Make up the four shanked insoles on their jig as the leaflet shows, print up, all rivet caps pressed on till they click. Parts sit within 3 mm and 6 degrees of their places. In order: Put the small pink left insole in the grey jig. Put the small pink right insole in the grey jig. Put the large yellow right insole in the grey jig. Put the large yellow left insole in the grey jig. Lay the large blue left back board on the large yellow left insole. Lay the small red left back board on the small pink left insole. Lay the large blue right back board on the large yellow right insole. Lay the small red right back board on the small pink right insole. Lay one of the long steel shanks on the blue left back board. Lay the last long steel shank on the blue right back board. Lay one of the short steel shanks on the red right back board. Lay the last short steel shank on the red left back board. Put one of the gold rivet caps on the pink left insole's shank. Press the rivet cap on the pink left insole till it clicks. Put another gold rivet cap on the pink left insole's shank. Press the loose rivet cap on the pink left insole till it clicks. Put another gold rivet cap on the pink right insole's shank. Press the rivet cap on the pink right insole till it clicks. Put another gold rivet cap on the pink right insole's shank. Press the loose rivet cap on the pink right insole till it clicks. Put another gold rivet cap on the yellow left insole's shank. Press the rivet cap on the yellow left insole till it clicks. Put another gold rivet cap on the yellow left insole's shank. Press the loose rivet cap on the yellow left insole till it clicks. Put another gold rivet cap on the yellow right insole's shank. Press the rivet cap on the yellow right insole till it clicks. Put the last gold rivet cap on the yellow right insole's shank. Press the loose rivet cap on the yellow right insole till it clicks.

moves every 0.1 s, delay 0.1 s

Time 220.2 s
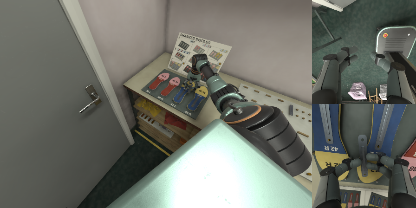C552 R558658410500600500411500545009t500486629i512513631m488513631e569597331 L416686220491599490586512549030t500524645i512477647m488477647e462619158 E464552

R450498503500507500500
R450499503501507500500
R449499503501506500500
R451499502500506500500
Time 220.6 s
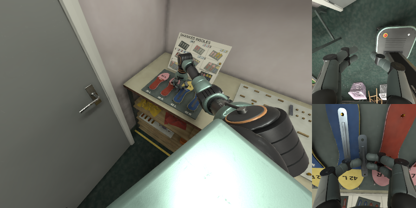C552 R536658412500600500415500553009t500486629i512513631m488513631e554600334 L416686220491599490586512549030t500524645i512477647m488477647e462619158 E464552

R458500502500505501500
R467503501500504501500
R481504500501503500500
R491503500
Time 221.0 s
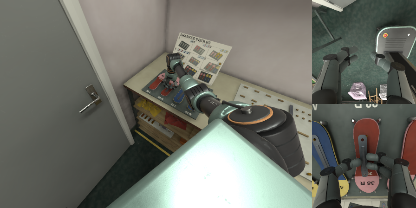C552 R523660413500600500419500558009t500486629i512513631m488513631e543598336 L417686220492599490586512549030t500524645i512477647m488477647e463619158 E464552

R498502499
R500500499
hold
hold
hold
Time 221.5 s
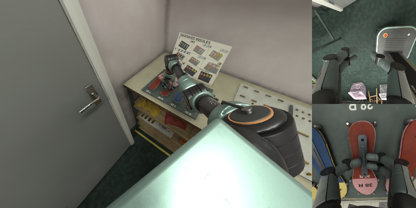C552 R522661413500600500419500559009t500486629i512513631m488513631e542598336 L417686220491599490586512549030t500524645i512477647m488477647e462619158 E464552

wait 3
R500501499
R500503499
R500503498
R500503498
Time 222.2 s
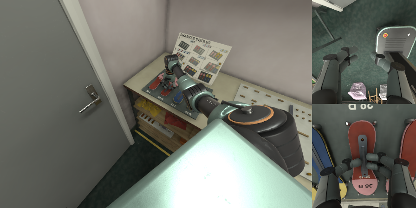C552 R522662413500600500419500559009t500486629i512513631m488513631e542598336 L417686220491599490586512549030t500524645i512477647m488477647e462619158 E464552

R500503498
hold
R500500499
R500499499
